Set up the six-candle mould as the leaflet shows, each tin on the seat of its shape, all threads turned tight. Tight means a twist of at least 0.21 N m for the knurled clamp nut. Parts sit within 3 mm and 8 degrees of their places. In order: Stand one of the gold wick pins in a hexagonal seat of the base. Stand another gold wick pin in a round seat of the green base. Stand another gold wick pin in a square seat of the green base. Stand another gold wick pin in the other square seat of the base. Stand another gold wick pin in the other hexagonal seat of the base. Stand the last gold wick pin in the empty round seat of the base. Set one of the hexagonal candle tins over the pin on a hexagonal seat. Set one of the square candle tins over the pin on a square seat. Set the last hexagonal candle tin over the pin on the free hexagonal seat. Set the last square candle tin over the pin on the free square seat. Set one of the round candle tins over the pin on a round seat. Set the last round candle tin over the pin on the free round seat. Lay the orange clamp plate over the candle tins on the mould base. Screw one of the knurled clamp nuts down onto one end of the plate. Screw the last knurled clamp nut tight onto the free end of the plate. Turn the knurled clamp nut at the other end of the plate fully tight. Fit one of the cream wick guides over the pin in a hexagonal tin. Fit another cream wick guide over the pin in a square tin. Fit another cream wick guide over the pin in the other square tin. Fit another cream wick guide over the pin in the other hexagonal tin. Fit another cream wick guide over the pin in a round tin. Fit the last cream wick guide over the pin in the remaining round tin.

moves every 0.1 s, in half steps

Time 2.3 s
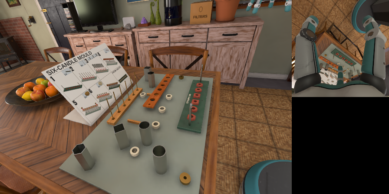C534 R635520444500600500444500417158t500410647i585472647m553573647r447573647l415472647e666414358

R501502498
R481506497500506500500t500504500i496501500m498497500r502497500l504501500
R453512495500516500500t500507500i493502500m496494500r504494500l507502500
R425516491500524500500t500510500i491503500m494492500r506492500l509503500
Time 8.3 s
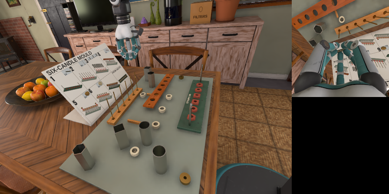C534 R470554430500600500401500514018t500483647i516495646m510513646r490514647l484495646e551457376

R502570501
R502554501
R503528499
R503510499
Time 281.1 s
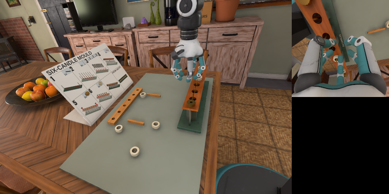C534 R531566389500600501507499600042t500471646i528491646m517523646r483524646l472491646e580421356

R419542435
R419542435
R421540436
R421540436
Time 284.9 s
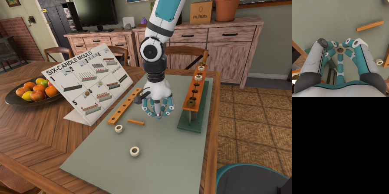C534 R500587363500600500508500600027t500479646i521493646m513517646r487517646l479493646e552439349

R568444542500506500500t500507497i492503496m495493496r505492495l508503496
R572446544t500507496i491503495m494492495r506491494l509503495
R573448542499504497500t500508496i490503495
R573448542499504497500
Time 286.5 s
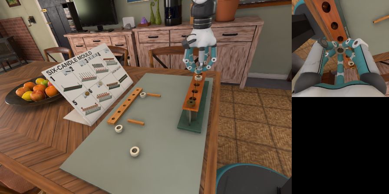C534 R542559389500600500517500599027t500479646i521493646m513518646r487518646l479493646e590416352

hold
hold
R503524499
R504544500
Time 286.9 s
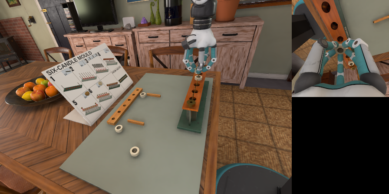C534 R542559389500600500517500599027t500479646i521493646m513518646r487518646l479493646e589416352

R504546500
R502536501
R502536501
R503540499
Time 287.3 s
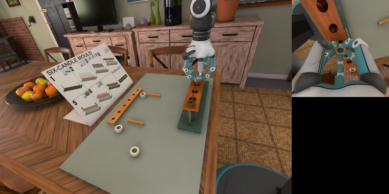C534 R542569389500600500517500599027t500479646i521493646m513518646r487518646l479493646e583420357

R500536500
R500528500
hold
R503504499
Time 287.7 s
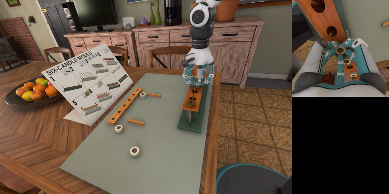C534 R542575389500600500517500599027t500479646i521493646m513517646r487518646l479493646e579423360

Rt500506497i494503497m495494496r505492496l507503496
Rt500505498i495503498r504493497l506502497
Rt500506497i494503497r505492496l507503496
Rt500505497i495502497m496495497r504493496l506502497
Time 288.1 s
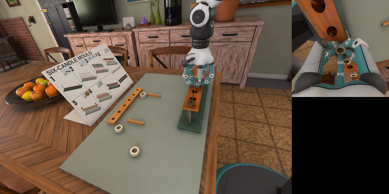C534 R542575389500600500517500599027t500479646i521493646m512518646r487518646l479493646e579423360

Rt500504498i495502498r503494497l505502498
Rt500501499i498501499m499498499r501498499l502501499
R502500501t500500501i500500501m500501500r500501500l499500500
Rt500499500i501500500r500501500
Rt500499500m500501500r500501500l499500500
Ri501500500m501501500r499501500l499500500
Rt500497500i503499500m502502500r498502500l497499500
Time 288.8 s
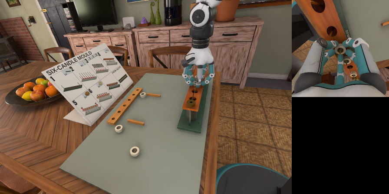C534 R542575389500600500517500599031t500477646i522493646m513520646r486520646l477493646e579423360

hold
Rt500497500
hold
Rm501501500
R503496499t500498500i502499500m502502500r499502500l498499500
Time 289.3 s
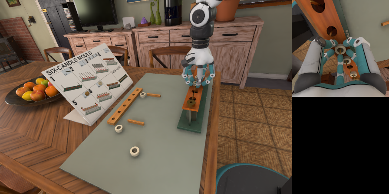C534 R542574389500600500517500599037t500474646i525492646m515521646r485521646l475492646e579423360

R501470498t500497500i503499500m502503500r498503500l497499500
R495442493
R473438474
R450456454
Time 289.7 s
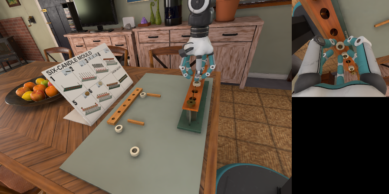C534 R538563385500600501517500599043t500471646i528491646m517524646r483524646l472491646e585418354

R434490441
R425518436
R425532434
R425536434
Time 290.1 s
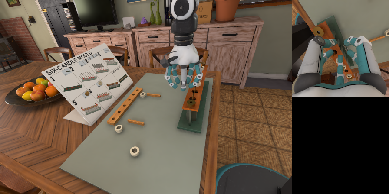C534 R522567371501600501517499599043t500471646i528491646m517524646r483524646l472491646e577421349

R426536434
R426536434
R426534434
R425534434
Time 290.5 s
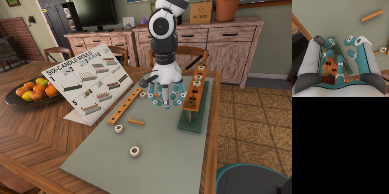C534 R507573359501600501517499599043t500471646i528491646m517524646r483524646l472491646e563428344

R425534434
R426534434
R426534434
R426534434
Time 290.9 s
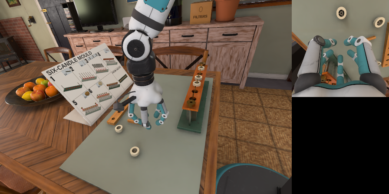C534 R488581342501600501517499599043t500471646i528491646m517524646r483524646l472491646e551438338

R426536434
R431538439
R452544455
R473548474
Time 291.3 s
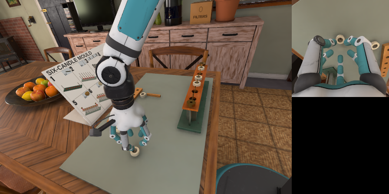C534 R475590330501600501517499599043t500471646i528491646m517524646r483524646l472491646e542449331

R491532491
hold
R502500501
hold
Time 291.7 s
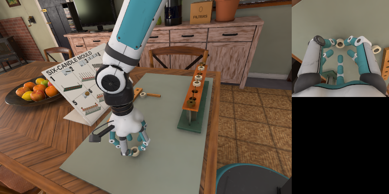C534 R474593330500600500517500599043t500471646i528491646m517524646r483524646l472491646e540453331

hold
R502516501
R502532501t500501500i499500500m500499500r501499500
R502540501
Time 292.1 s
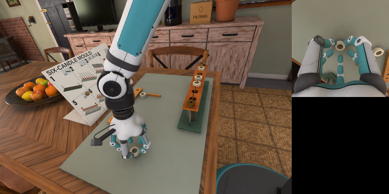C534 R474597330500600500517500599042t500471646i527491646m517524646r483524646l472491646e538455331

R502534501t500504498i495502498m497495498r503495498l505502498
R504520500t500501500i500500501m500499500r500499500l500500501
R502506501t500499500i501500500m500501500l499500500
Rt500502500i497501499m498498499r502498499l502501499
Rt500500501i499500501m500501501r500500501l500500501
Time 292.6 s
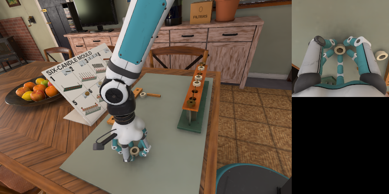C534 R474601330500600500517500599039t500472646i526492646m516522646r484522646l473491646e536458331

Rt500504501i496501501m498497501r502498501l504501501
Rt500504501m497495501r503496501l506502501
Rt500505500i495502500m498496500r503496500l505502500
Rt500506500i495502500m497496500r503496500l505502500
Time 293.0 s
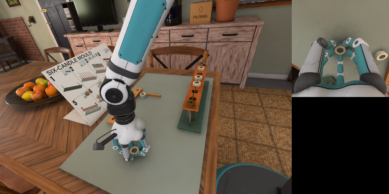C534 R474601330500600500517500599030t500477647i522493647m514518647r486519647l478493647e536458331

Rt500502499i499501499m499499499r501499499l501500499
Rt500504498i495502497m496495497r504495497l506502497
Rt500507496i491503495m494491495r507490494l510503495
Rt500506497i492502496m495493496r506492496l509502496
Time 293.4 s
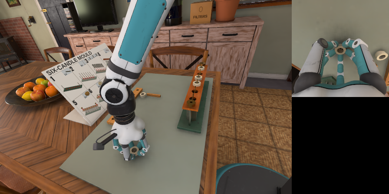C534 R474601330500600500517500599027t500478647i520494646m513517646r487518646l480494646e536458331

Rl508502496
Rr505493496
Rt500506497
hold
R504496500
R510470503
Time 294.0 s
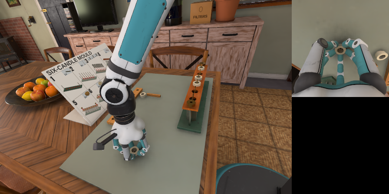C534 R474601330500600500517500599027t500478647i520493646m513517646r487518646l480493646e537458331

R519442511500498500500
R539430524500494500500
R562436536500488500500
R574444543500486500500m494494496r505492496
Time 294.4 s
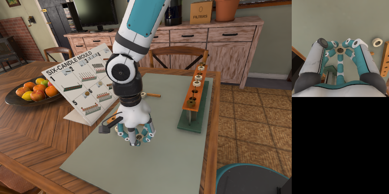C534 R482587334500600500512500599027t500478647i520493646m513517646r487518646l480493646e545445333

R580450549500486500500t500507497i491503496m493493496r506491495l509503496
R580452549500486500500t500508496i490503495m492492495r507490494l510503495
R582452550501486498500t500509496i489503495l511503495
R583454548501486498500
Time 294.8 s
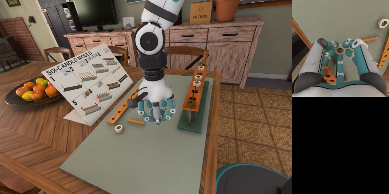C534 R497578344499600500503500600027t500478646i520494646m512517646r487517646l480493646e558431338

R581454547499484497500m493491495l511504495
R580452549499484497500
R582452550501486498500
R583454548500486500500
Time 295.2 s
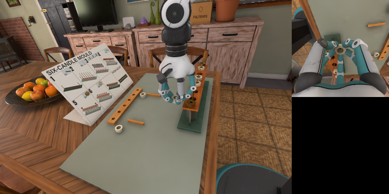C534 R517566356500600500490500600027t500479646i520494646m513517646r487517646l480494646e574421342

R580456546500486500500
R565470540501488498500
R548486529501492498500
R526496514501496498500
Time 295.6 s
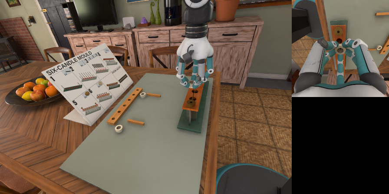C534 R531559364499600499481500598027t500479646i520494646m513517646r487517646l480494646e587415343

R511500506t500507496i491502496m493493495r507492495l509503495
Rt500506497i493501497m494494496r506493496l507502496
hold
Rl507502497
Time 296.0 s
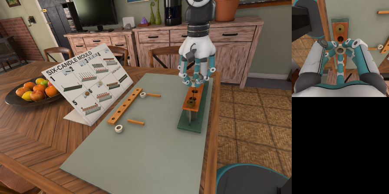C534 R532559365500600500481500598027t500478646i520493646m513517646r487517646l480493646e588415343

hold
hold
R502524501
R502546501
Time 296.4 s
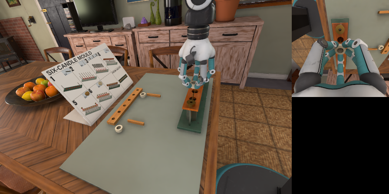C534 R532562364500600500481500598027t500478646i520493646m513517646r487518646l479493646e586416343

R502546501
R502536501
R502538501
R502542501
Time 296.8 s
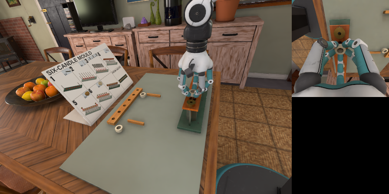C534 R531571365500600500481500598027t500478646i520493646m513517646r487518646l479493646e578419346

R502536501
R504526502
R504514500
R503506499
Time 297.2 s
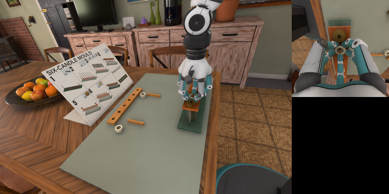C534 R531575365500600500481500598027t500478646i520493646m512517646r487517646l479493646e574422348

Ri493503496m495494496r505493496l508503496
Rt500507497i492503496m495493496r506492496l509503496
Rt500508497i490503495m494492495r507491495l510503495
Rt500508496i489503494m493491494r507490494l512503494
Rt500506497i492503496m494493496r506492496l509503496
R502504501t500502499i497501499m498498499r502497499l503501499
R502502501t500499500i501500500m500501500r500501500l499500500
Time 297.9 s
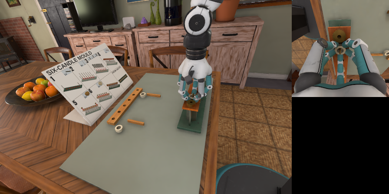C534 R531575365500600500481500598027t500478646i520493646m513517646r487517646l479493646e574422348

Rm501501500
Rt500499500i501500500r499501500l499500500
Rt500499500m501501500r499501500l499500500
Rt500497500i503499500m502502500r498503500l497499500
Rt500496500r498503500l496499500
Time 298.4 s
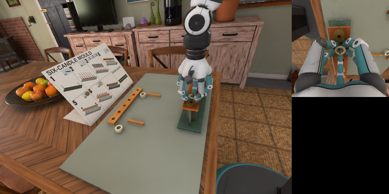C534 R531575365500600500481500598032t500476646i522493646m514519646r486519646l477493646e574422348

Ri504499500r498503500
Rt500497500i502499500r498503500l498499500
Ri501500500m500501500
Rr500500501
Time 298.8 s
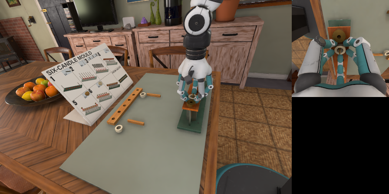C534 R531575365500600500481500598037t500473646i525492646m515520646r484522646l475492646e574422348

Rt500501500r501499500l501500500
R502486501t500498500i503499500m502503500r499502500l498499500
R500458500
R480442498500496500500
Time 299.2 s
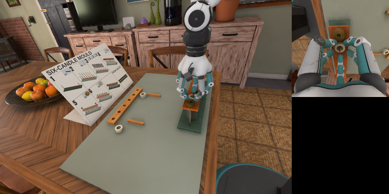C534 R531571365500600500481500598041t500471646i527492646m516522646r483523646l474491646e577420347

R450450495500492500500m501502501l498500501
R423478494500490500500
R410512494500488500500
R407534495500488500500
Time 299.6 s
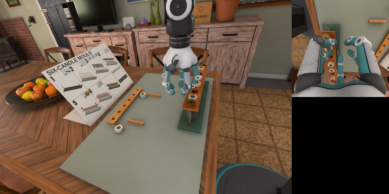C534 R516565363500600500474500597043t500470646i528491646m517524647r483524646l472491647e573422345

R408542493500488500500
R410542494499488502500
R410540494499486502500
R410540494499486502500
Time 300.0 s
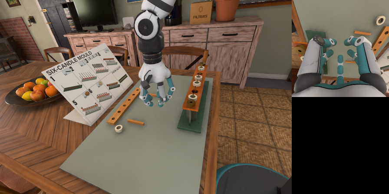C534 R495574362501600500465500594043t500470646i528491646m517524647r483524646l472491647e557433346

R410540494501488503500
R410540494501488503500
R409540491499488502500
R408540493499488502500
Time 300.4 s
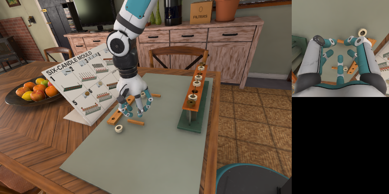C534 R478582360501600500457500590043t500470646i528491646m517524647r483524646l472491647e544448346

R410540494501488503500
R421540493501490503500
R441538495499492502500
R464528499499494502500
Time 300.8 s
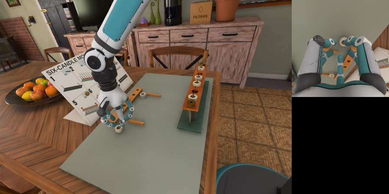C534 R458591358501600500449501586043t500470646i528491646m517524647r483524646l472491647e535464346

hold
R500502500
hold
hold
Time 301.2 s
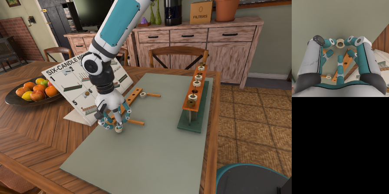C534 R456593358500600500448500586043t500470646i528491646m517524647r483524646l472491647e534467346

hold
R502516501
R502532501t500501501i499500501m499498500r500499501l503500500
R502538501t500499500i500500501m499499499r500500501l502500499
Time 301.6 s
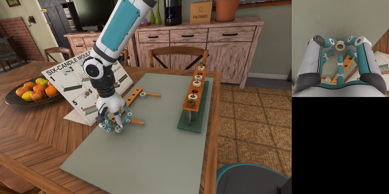C534 R455597358500600500448500586043t500471647i528491647m517523647r483524647l473491647e533469346

R503534499t500503499i495502498m496494497r503496498l507502497
R504520500t500502500i498500500m499499500r501499500l502501500
Rt500501500i498501499m499499500r501498499l501500500
R502500501t500503499i495502498m497497499r503495498l504501499
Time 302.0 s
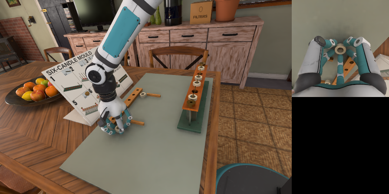C534 R456601358500600500448500586038t500472646i525492646m515521646r484522646l476492646e532472346

Rt500501500i500500501m500500501r500500501l500500501
Rt500504501i497501501m499498501r502498501l503501501
Rt500506501m499498501r501499501l503501501
Rt500504500i496501500m497496500r503496500l505502500
